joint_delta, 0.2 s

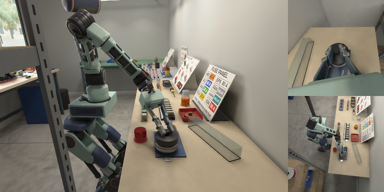R joints 83 38 62 134 -127 59 -49, 447 -363 892, 42 -70 -57, -86 -51 0, 24. Torso joints 256. Camera 436 -971 1239, -11 94 -32, 99 11 -3

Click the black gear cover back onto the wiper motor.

R487519484503480515514476
